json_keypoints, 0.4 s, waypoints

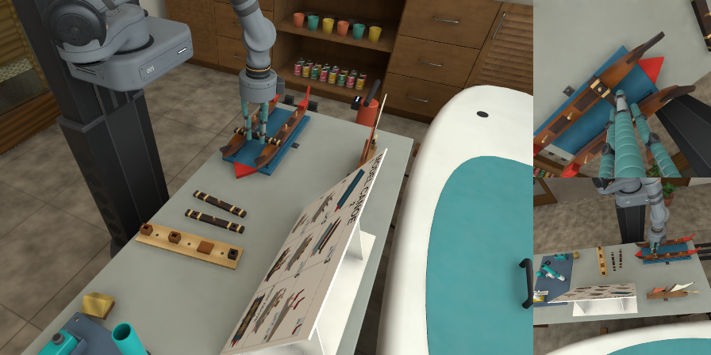R 383 124 71, 0 0 -100, 2 -100 0, 34. Base. Camera 769 -628 685, -31 66 -68, 90 44 2
{"arm": {"points": [383.8, 123.7, 190.9, 382.8, 150.5, 70.9, 383.7, 96.8, 70.9]}, "base": [0.0, 0.0, 0.000]}

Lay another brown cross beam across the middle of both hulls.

{"arm": {"points": [383.6, 123.8, 194.0, 382.7, 153.9, 73.9, 383.7, 93.4, 74.0]}}
